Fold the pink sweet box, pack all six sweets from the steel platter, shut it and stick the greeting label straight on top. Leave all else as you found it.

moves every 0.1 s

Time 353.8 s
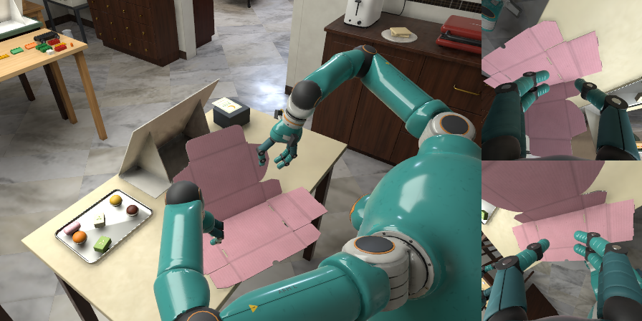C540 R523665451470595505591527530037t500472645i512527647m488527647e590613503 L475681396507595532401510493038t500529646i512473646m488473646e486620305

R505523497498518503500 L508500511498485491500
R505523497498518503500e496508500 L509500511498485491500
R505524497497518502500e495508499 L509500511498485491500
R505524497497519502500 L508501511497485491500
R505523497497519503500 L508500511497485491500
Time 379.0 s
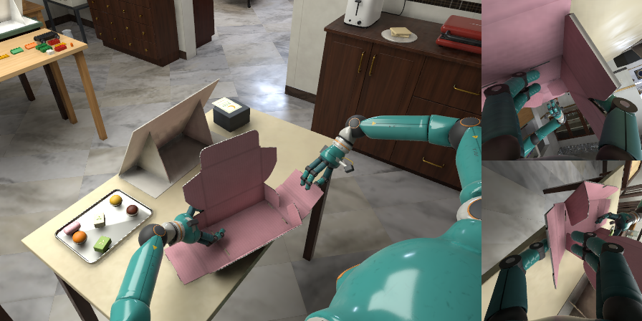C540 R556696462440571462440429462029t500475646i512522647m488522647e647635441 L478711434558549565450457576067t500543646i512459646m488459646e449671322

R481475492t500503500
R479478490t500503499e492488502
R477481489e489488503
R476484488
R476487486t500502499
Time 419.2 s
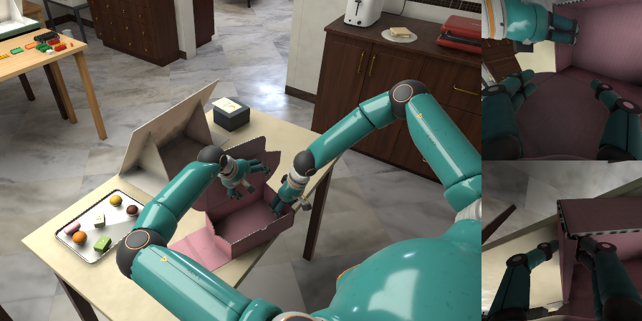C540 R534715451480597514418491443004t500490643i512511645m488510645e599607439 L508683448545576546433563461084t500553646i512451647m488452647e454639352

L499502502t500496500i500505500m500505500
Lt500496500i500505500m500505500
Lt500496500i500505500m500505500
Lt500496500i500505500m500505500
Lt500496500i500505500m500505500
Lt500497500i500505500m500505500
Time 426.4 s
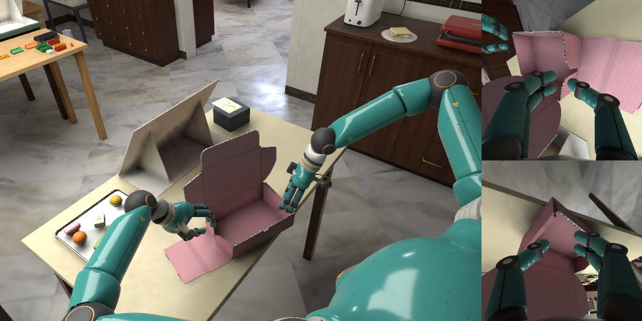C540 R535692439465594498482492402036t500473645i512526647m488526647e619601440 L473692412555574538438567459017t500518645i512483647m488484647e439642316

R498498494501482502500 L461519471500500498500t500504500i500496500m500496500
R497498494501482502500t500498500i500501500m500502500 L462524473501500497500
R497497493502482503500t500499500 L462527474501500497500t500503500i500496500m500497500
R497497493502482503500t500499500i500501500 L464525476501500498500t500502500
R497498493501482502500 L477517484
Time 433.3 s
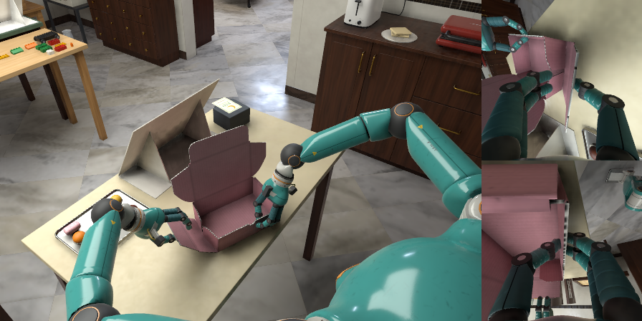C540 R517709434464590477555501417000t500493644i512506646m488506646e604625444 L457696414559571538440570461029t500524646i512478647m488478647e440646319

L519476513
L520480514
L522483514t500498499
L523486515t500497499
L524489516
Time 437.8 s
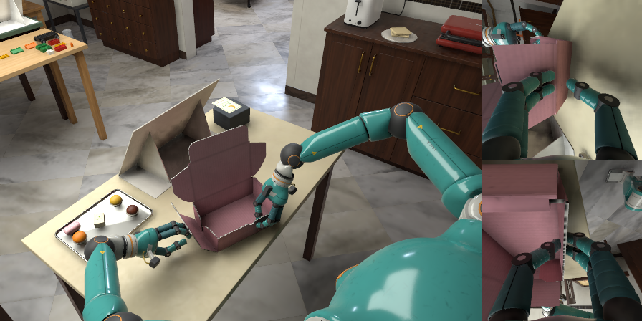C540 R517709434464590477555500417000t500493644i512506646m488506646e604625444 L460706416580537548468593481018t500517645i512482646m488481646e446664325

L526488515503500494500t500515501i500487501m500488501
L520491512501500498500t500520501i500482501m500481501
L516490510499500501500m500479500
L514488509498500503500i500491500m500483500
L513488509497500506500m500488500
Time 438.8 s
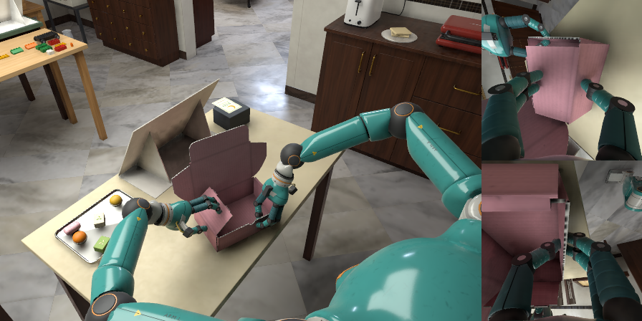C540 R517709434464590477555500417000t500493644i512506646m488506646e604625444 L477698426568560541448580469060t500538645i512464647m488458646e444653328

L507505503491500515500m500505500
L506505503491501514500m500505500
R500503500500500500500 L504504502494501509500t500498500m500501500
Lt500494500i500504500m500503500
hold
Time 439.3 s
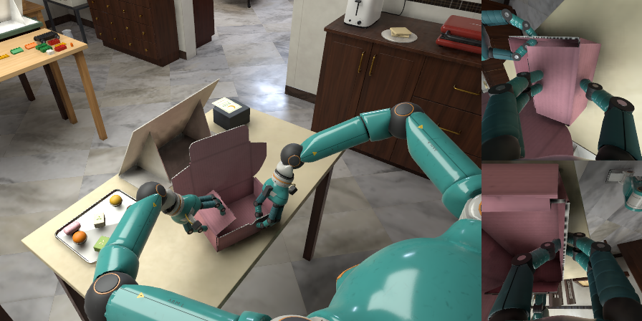C540 R517709434464590477555501417000t500493644i512506646m488506646e604625444 L478699427557575534436566462056t500537645i512464647m488462646e444645333

Lt500494499i500505499m500503500
L502503501499500501500
L504504502496500506500
L506504503492501512500i500504500
L507505503490501515500
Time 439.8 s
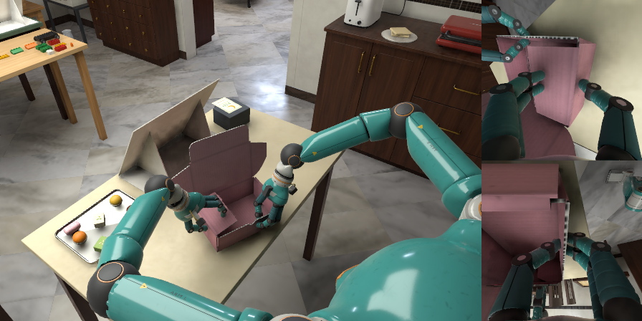C540 R517709434464590477555501417000t500493644i512507646m488506646e604625444 L479701428547584528428555457051t500535645i512468646m488465646e445642337

L506505503491500516500
L506506503492500517500
L505506502494500517500
L504506502496500514500
L503507501497500511500
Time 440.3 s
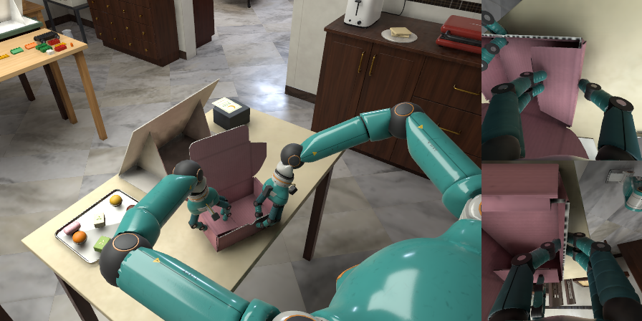C540 R517709434464590477555501417000t500493644i512506646m488506646e604625444 L480703428520596518417527452050t500534645i512470646m488465646e450634346

L503507501497500510500t500494500i500503500m500503500
Rt500528482i500477487 L503508501498500510500t500493500m500504500
L502512500498499513500t500492500i500504500m500505500
L501515499498499515500t500495500i500502500m500502500
L500515499500499512500i500502500
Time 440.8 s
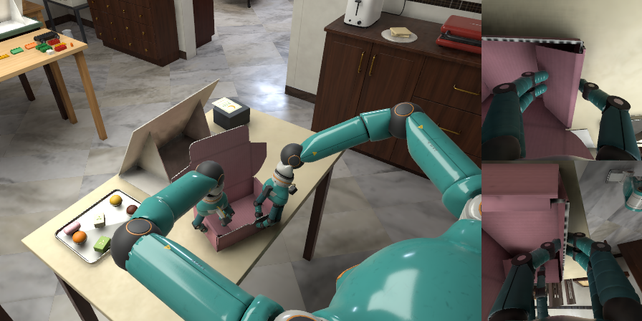C540 R517709434464590477555501417000t500493644i512506646m488506646e604625444 L480706428500599515414507450043t500531645i512472646m488469646e453631352

L498515498503499507500t500494499i500505500m500503499
L496516496505500502500t500493499
L495517495506501499500i500506500m500504500
L494513495504501498500t500494499i500505500m500504500
L493508494t500494499i500506499m500505500
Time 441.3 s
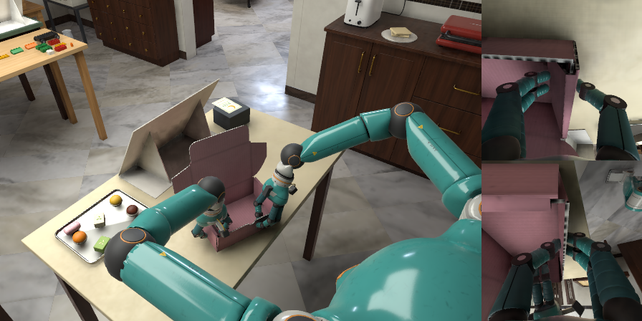C540 R517709434464590477555501417000t500493644i512506646m488506646e604625444 L478713427495597524414508450033t500524644i512476646m488473646e451633348

L494504496t500493499i500506499m500505499
Lt500493499i500508499m500506499
R500500500500500500500 L500500500500500500500t500494499i500509499m500506499
Lt500494498i500509498m500506499
Lt500493498i500509498m500506499
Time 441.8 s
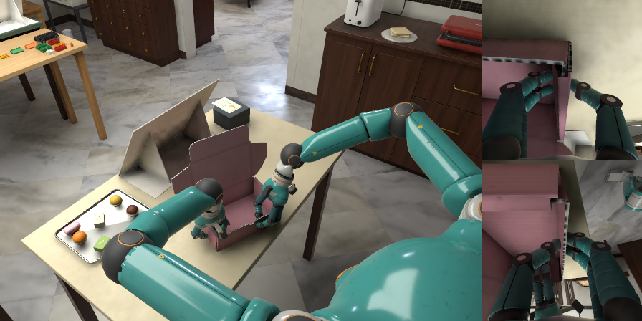C540 R517709434464590477555501417000t500493644i512506646m488506646e604625444 L477713426496597524414508450020t500517643i512480646m488481645e450634347

Lt500491497i500510498m500505499
hold
Lt500491497m500504499
Li500510497m500504499
Lt500490497
hold
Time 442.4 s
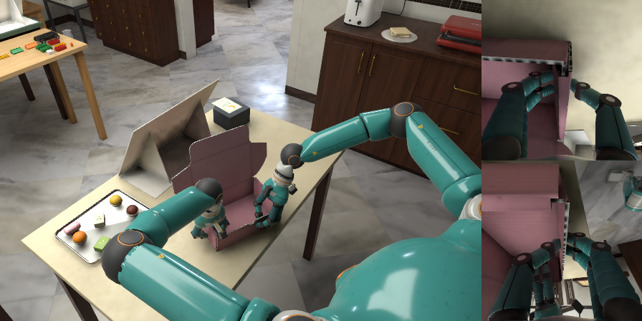C540 R517709434464590477555501417000t500493644i512507646m488506646e604625444 L477713426496597524414508450018t500517644i512481646m488482645e450634347

hold
hold
Li500511497m500505499
hold
hold
L501501500
hold
Lt500492497i500509497m500503499
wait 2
Lt500482492i500516494m500510497
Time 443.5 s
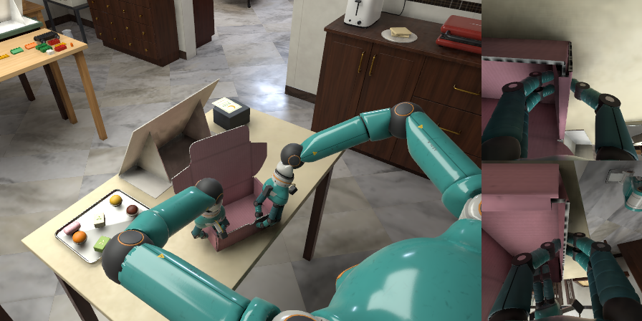C540 R517709434464590477555501417000t500493644i512507646m488506646e604625444 L477713426496597524414508450017t500517644i512482646m488483645e450634347

Lt500476488i500522491m500515494
Lt500475487m500515494
Lt500475487i500521491m500515494
Lt500476487i500517493m500512496
Li500516493m500511496
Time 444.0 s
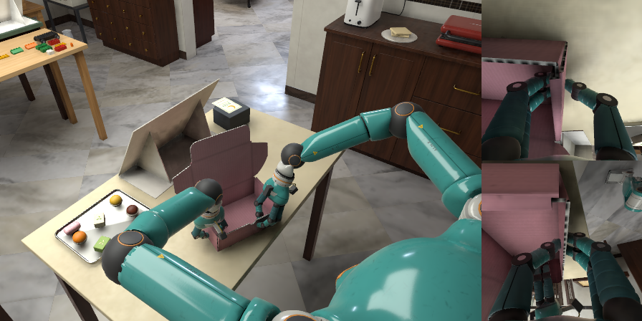C540 R517709434464591477555500417000t500493644i512507646m488506646e605625444 L476714426495597524414508450004t500511642i512490644m488490643e450634347

Lt500477487i500517493m500512496
Lm500513495
L503500501t500480489i500515494m500510496
L502502501t500483492i500512496m500507498
L502504501t500485493i500510496m500505498
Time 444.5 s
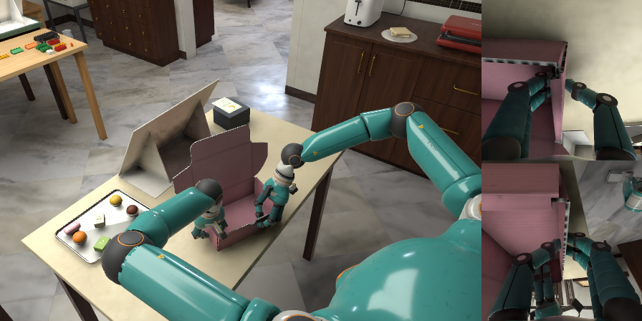C540 R517709434464591477555500417000t500493644i512507646m488506646e605625444 L476714426495597524414508450003t500511642i512490644m488490644e450634347

L502506501t500487494i500508497m500503499
L502508501t500488495i500507497
L502509501i500507498m500502500
L502510501t500489496i500507498
L503511501t500490496i500508497m500504498
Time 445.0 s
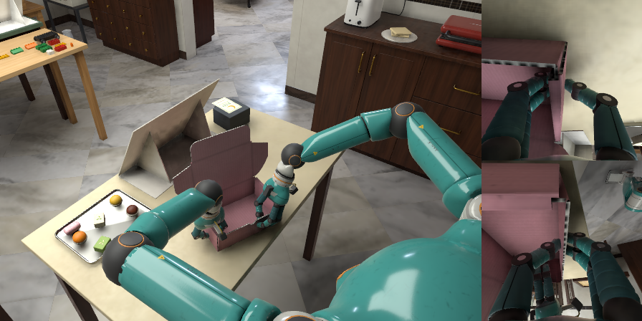C540 R517709434464591477555501417000t500493644i512507646m488506646e605625444 L476714426495597524414508450004t500511642i512490645m488489644e450634347

L503510501t500491497i500508497m500504498
L503510501499501499500
hold
hold
R497497500t500519490i500484492m500482491 Lt500494498i500505498m500502499
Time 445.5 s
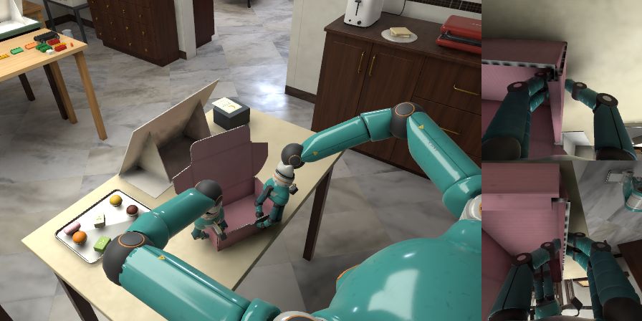C540 R517709434464591477555501417000t500493644i512507646m488506646e605625444 L476715426495597524413508451004t500511642i512490644m488489644e450635347

R497494500t500505498i500496498m500495498 Lt500499500i500501500m500501500
Rt500499500i500501500m500501500 Lt500501500i500499500m500499500
R498495500t500498500i500502500m500502500 L502503500t500501499i500497500m500497500
R499484500t500497500i500503500m500503500 L502486496t500502500i500495501m500495501
R501471501t500495500i500505500m500506499 L502467491t500504500i500491501m500493501
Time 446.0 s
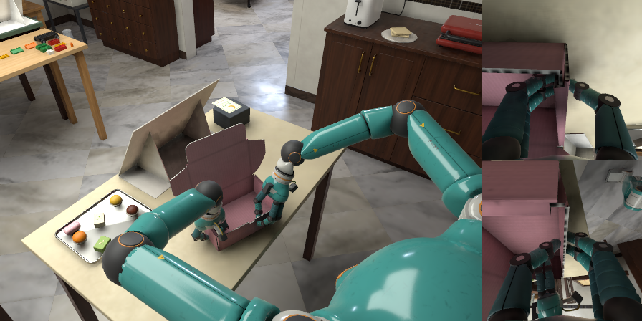C540 R517705434464590477555501417002t500490645i512510646m488509647e605623444 L477714425496597523413508451010t500515643i512488644m488487644e450634347

R507462503501498500500t500484500i500514500m500514499 L498455486t500509502i500488502m500492502
R515460506502497500500t500495500i500503500m500504500 L492458479499501500500t500508502i500492502m500493502
R527469512503494501500t500490500i500509500m500509500 L481471471497504500500t500508502i500493502m500492502e488478470
R538482517505491501500t500496500i500504500m500504500 L472487464496505500500t500506501i500495501m500493501
R544489520505489501500t500490500i500511500m500510500 L467496461496506500500t500505501
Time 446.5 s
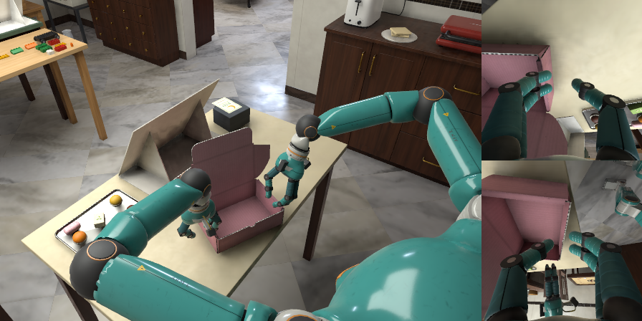C540 R528687439465591479562506422025t500478645i512520646m488520646e619613443 L470696411497598521411507455032t500525645i512476647m488476646e444623332

R546491520505489501500t500497500i500504500m500504500 L466498460496506500500t500504500i500496500m500496500
R546491520506489501500t500494500i500507500m500507500 L466499460496506500500t500503500i500497500m500497500
R545491520506489501500e539494492 L466498461495506500500t500504500i500496500m500496500
R545492520505490501500t500496500i500505500m500505500 L466499460495506500500
R542492519505490501500 L465499461496505500500t500503500i500497500m500497500
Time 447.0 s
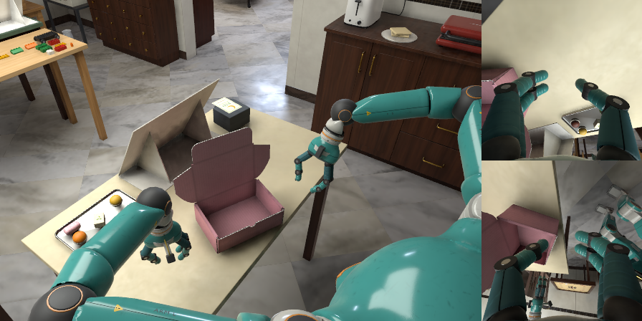C540 R553682450466592482576516437042t500470645i512529647m488529647e642611440 L451694389499599514406504465042t500530645i512471647m488471646e440619310

R526496511 L466500460496505500500
R508498504501498500500 L466497461496506500500t500503500i500497500m500497500
L465499461495506500500
L465499461496506500500t500503500i500497500m500497500
L466498460496506500500
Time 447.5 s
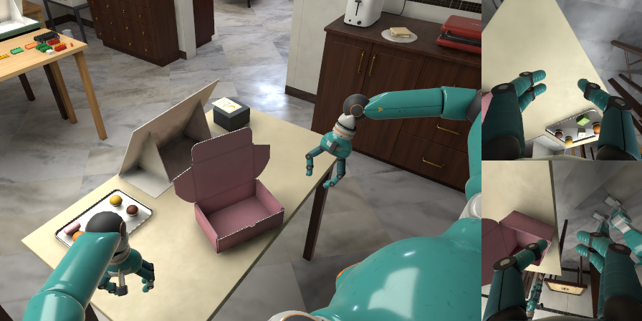C540 R560681452467593482580518442044t500469645i512530647m488530647e647611438 L432694367500600507403502475049t500534645i512467647m488468646e441616292

L466498460496506501500t500503500i500497500m500497500
L466498461496506501500
L468499463496505500500
L480499477497503500500
hold
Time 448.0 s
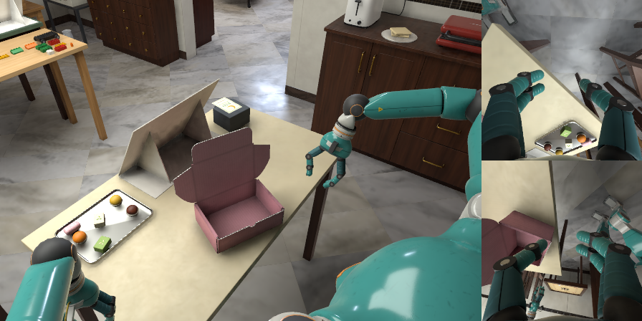C540 R560681452467593482580518442044t500469645i512530647m488530647e647611438 L416693348500600501401500484054t500536645i512465647m488465646e444614282

L500500500
L500500501
hold
B501503495
B504509487
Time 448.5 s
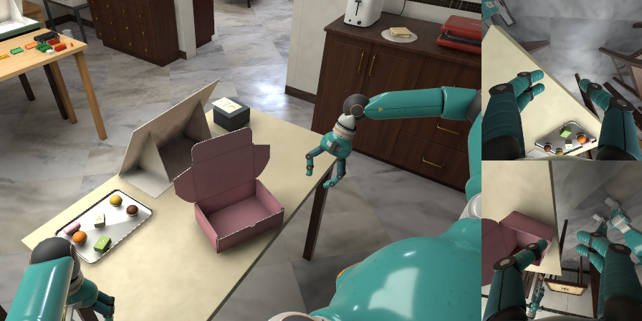C540 R561681452467593482579518442044t500469645i512530647m488530647e647611438 L415693349500600500401500485054t500536645i512465647m488465646e443614283

B507515477
B509520469
B511525462
B513529456
R499500500 B515532451
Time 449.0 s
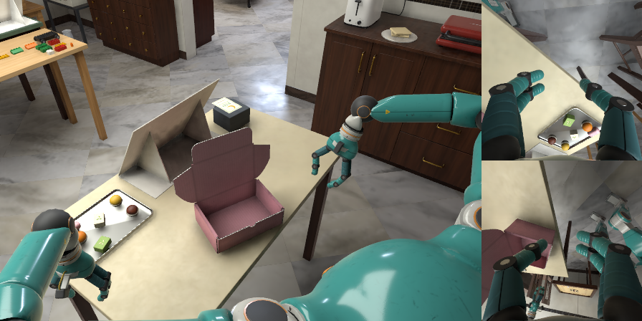C540 R565681453465593487572518432044t500469645i512530647m488530647e649611427 L408693368500600500400500498054t500536645i512465647m488465646e427614299

B516533449
B516534448
B516533448
B515531451
B513529455
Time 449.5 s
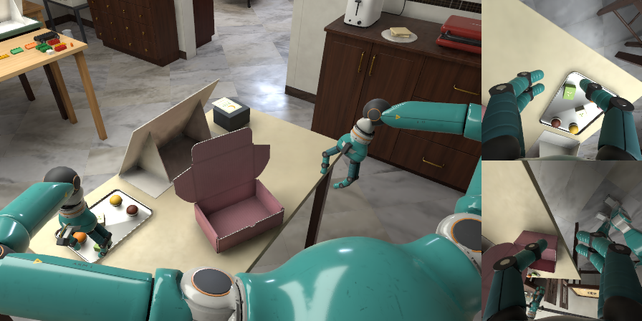C540 R571681452463593494557518420044t500469645i512530647m488530647e649611411 L400693400500600500401500517054t500536645i512465647m488465646e406614328

B511526460
B510521467
B508516475
B504510485
B501504493
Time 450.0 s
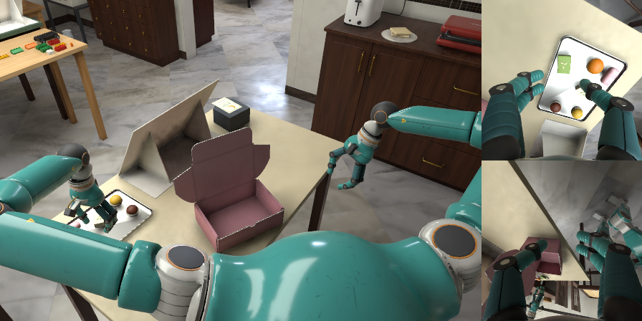C540 R574681452462593498548517414044t500469645i512530647m488530647e647611401 L399693418500600500404500528054t500536645i512465647m488465646e396614347

hold
hold
hold
hold
hold
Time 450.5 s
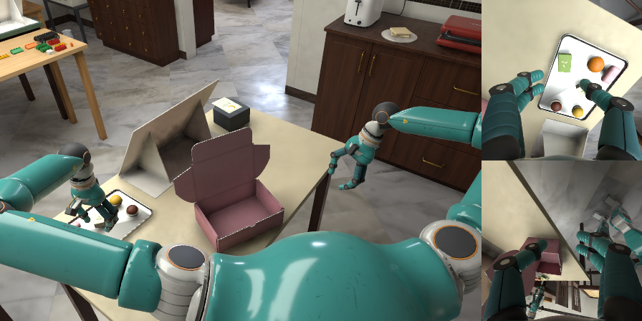C540 R575681451462593498547517414044t500469645i512530647m488530647e648611401 L400693419500600500404500528054t500536645i512465647m488465646e397614347

hold
hold
L500501500500492500500
L499502500500484500500
L499503499500481500500
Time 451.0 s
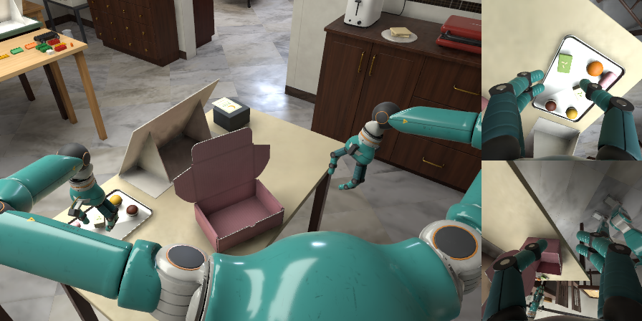C540 R575681451462593498547517414044t500469645i512530647m488530647e647611401 L399694419500600500401500513054t500536645i512465647m488465646e396614347

L499503499500481500500
L499503499500481500500
L499503499500482500500m500499500
L499503499500482500500
L499502500500481500500
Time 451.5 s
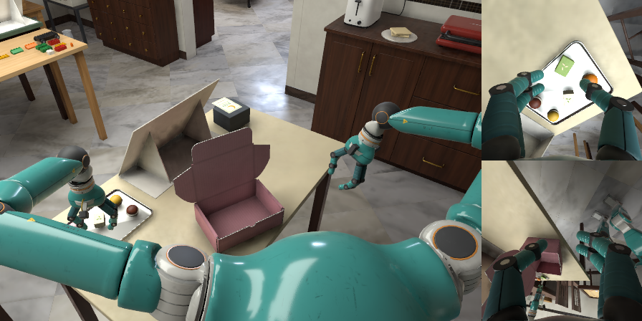C540 R575681451462593498547517414044t500469645i512530647m488530647e647611401 L399695418500600500403500478055t500537645i512465647m488464646e396615347

L499502500500481500500
L500503500500482500500
L499503499500482500500
L499503499500481500500
L499502499500481500500
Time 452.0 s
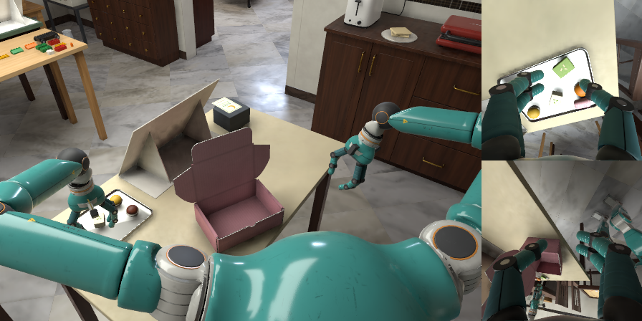C540 R575681451462593498547517414044t500469645i512530647m488530647e647611401 L398697418500600500417500445055t500537645i512465647m488464646e396615347

L499502499500482500500
L499502500500482500500
L499503500500481500500t500501500i500499500
L499503499500481500500
L499503499500482500500
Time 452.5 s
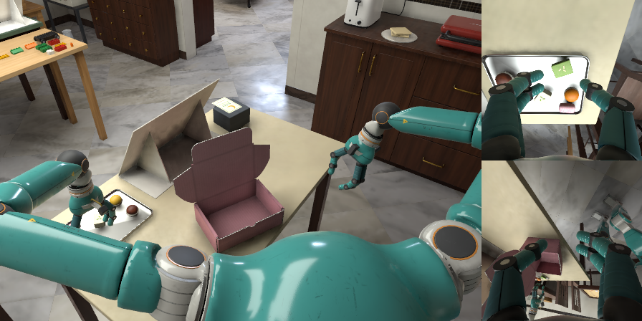C540 R575681451462593498547517414044t500469645i512530647m488530647e647611401 L398698418500600500441500419056t500537645i512464647m488464646e396615347

L500502499500482500500
L500502500500481500500
L499503500500481500500
L499503500500483500500
L499501500500490500500
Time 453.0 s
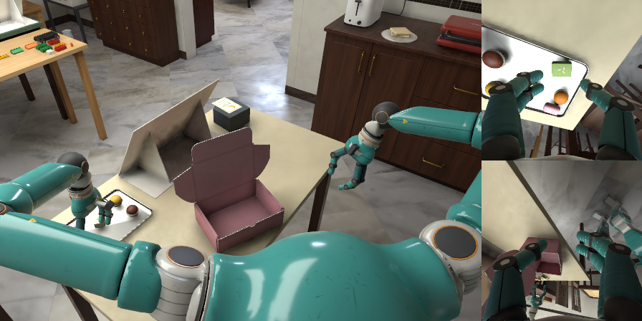C540 R575681451462593498547517414044t500469645i512530647m488530647e647611401 L397699418500600500471500404056t500537645i512464647m488464646e396616347

hold
L500500499
hold
L500503500
L500519500
L501535499499499501500
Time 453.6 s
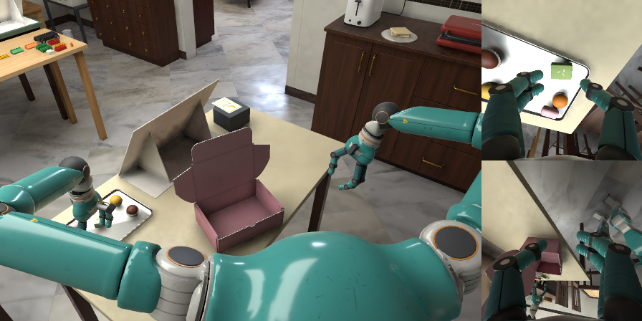C540 R575681451462593498547517414044t500469645i512530647m488530647e647611401 L397705417500600500472500404056t500537645i512464647m488464646e396617348

L500535499e501508512
L500527499500500500500
L500514500
hold
hold
Lt500496500i500504500m500504500
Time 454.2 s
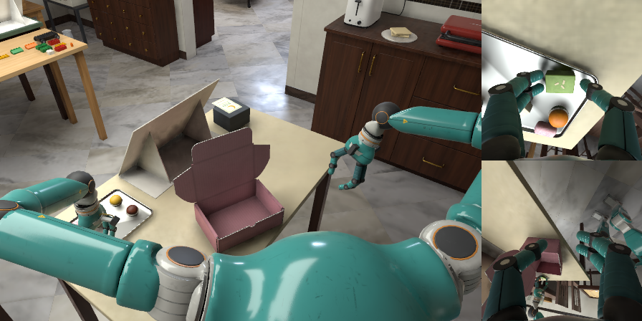C540 R575681451462593498547517414044t500469645i512530647m488530647e647611401 L397715417500600499473499404056t500537645i512464647m488464646e396620352

Lt500488500i500512500m500512500
Li500512500
Lt500489500i500511500m500511500
Lt500498499i500501499m500501499
Lt500495498i500503498m500502499
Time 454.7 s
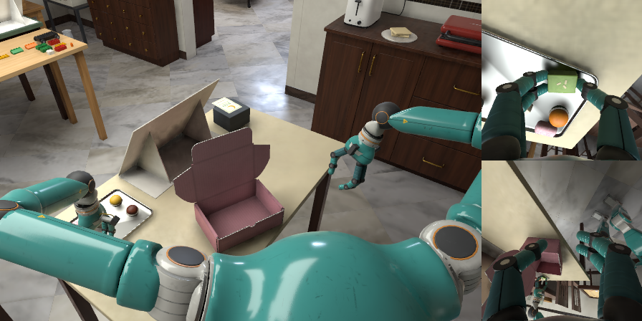C540 R575681451462593498547517414044t500469645i512530647m488530647e647611401 L397714417500600500473500404040t500530646i512472648m488472647e396620352

Lt500492497i500505498m500505498
hold
Lt500491498i500508498m500507498
hold
Lm500507499
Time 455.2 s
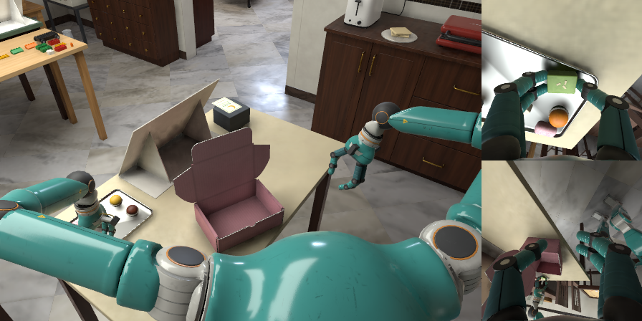C540 R575681451462593498547517414044t500469645i512530647m488530647e647611401 L397715417500600500473500404040t500529645i512472646m488472646e396620352

L500498500500501500500i500507499
L501489500500508500500
L501479500500515500500
L500474500500517500500
L500474500500517500500
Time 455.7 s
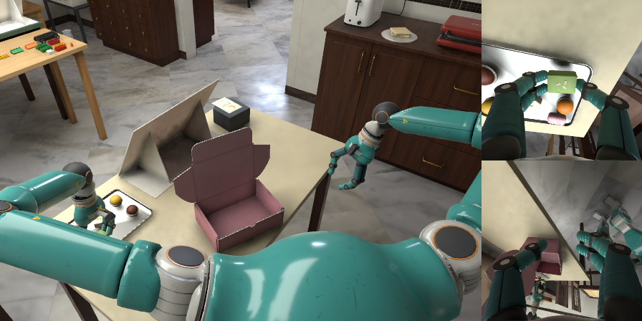C540 R575681451462593498547517414044t500469645i512530647m488530647e647611401 L398706417500600500453500412040t500529645i512472647m488472647e396617350

L503475501500514500500
L506476501500512500500
L507476501500511500500
L508478500500510500500
L515484500500510500500
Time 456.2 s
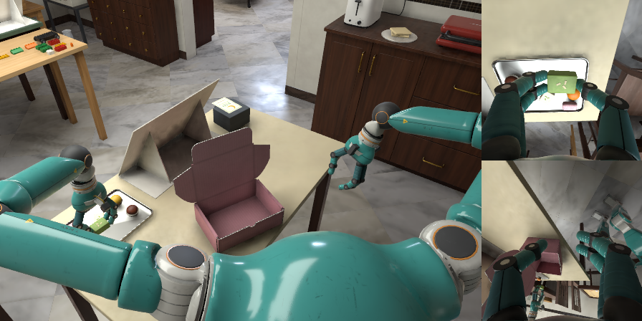C540 R575681451462593498547517414044t500469645i512530647m488530647e647611401 L401693417499600500434500425040t500529645i512472647m488472647e396614346

L521491501500511500500
L524495501500512501500
L526496501501512500500
L536497501501514500500
L547499502501516501500
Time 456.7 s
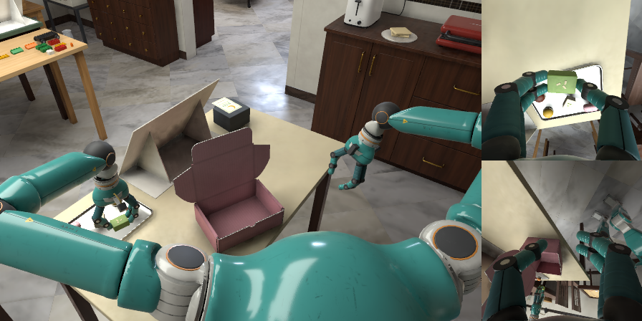C540 R575681451462593498547517414044t500469645i512530647m488530647e647611401 L418690418498600502418500443040t500529645i512472647m488472647e397614347

L552500502501515501500
L551500502501513500500e504501520
L551501501501511500500
L551500502501509500500
L551500505501508500500
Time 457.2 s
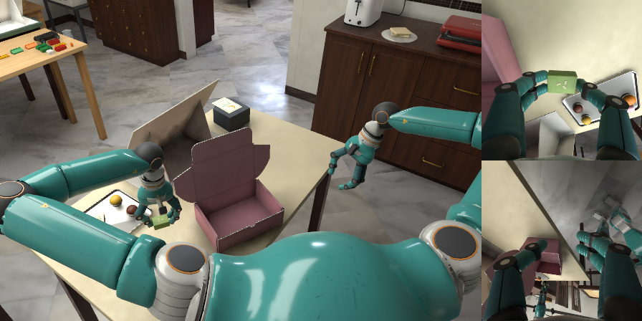C540 R575681451462593498547517414044t500469645i512530647m488530647e647611401 L447691419498600504407499463040t500529645i512472647m488472647e399616360

L550500510501507501500
L547500518501506501500
L544500525502504501500
L542501529502503501500e527506543
L542501529501503501500
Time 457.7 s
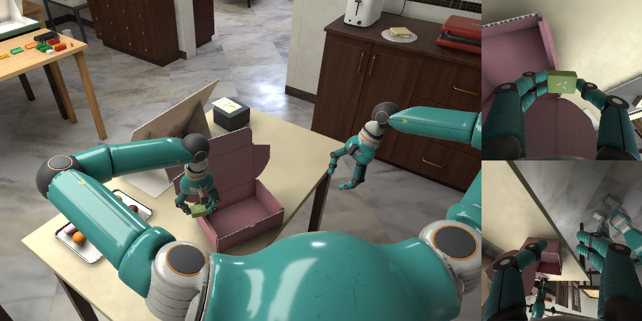C540 R575681451462593498547517414044t500469645i512530647m488530647e647611401 L471691431496600507404498471040t500529645i512472647m488472647e411621384

L542500529501503501500
L542500529
L541500530502502501500
L540502529502503501500
L538512526501506501500
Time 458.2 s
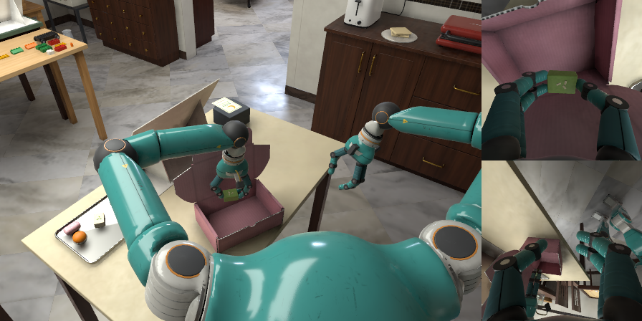C540 R575681451462593498547517414044t500469645i512530647m488530647e647611401 L492691446494599509403496475040t500529645i512472647m488472647e432625403

L532523523501509501500e535512520
L519537516501507500500
L506545509501504500500
L499544505
L498534504
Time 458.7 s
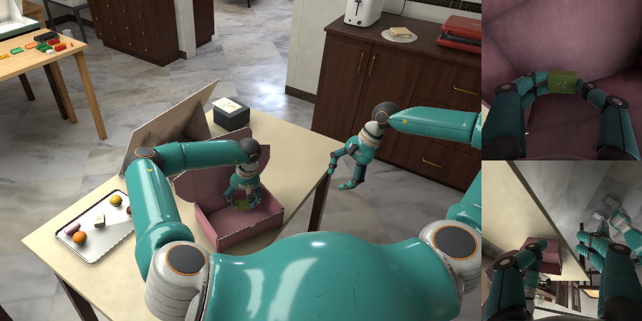C540 R575681451462593498547517414044t500469645i512530647m488530647e647611401 L501712454494599510401495485040t500529645i512472647m488472647e444635409

L498519502
L499506500t500494499i500505499m500505499
Lt500498500i500502500m500502500
Lt500501500i500499500m500499500
Lt500502500i500497500m500497500
Lt500503499i500496500m500496500
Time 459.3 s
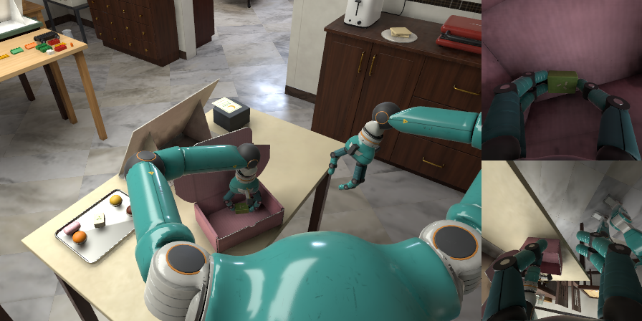C540 R575681451462593498547517414044t500469645i512530647m488530647e647611401 L501715454494599510401496485043t500531646i512471646m488471647e444638409

Lt500504500i500495500m500495500
Lt500504500i500493501m500496500
Li500493501
Li500493501
Li500493501m500499500
hold
Li500494501
hold
Li500494500
hold
